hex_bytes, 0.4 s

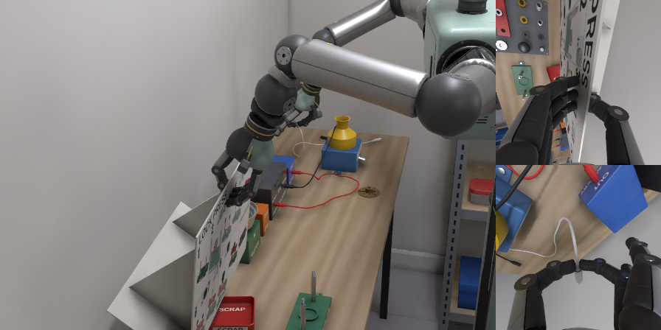R 120 901 2091, -32 92 23, -86 -18 -48, 2, tips 0 -12 129, 23 78 145, 0 7 131, -23 78 145. L -59 656 1206, -40 91 10, -88 -41 22, 0, tips 0 9 144, 23 -7 146, 0 -7 146, -23 -7 146. Base. Camera 1056, -2 44 90, 100 4 0

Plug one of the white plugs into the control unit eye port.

B098E770979994D49FFF5800800800800800800800800800800800800800800800800800800FFF800800800800800800800800800800800800800800800
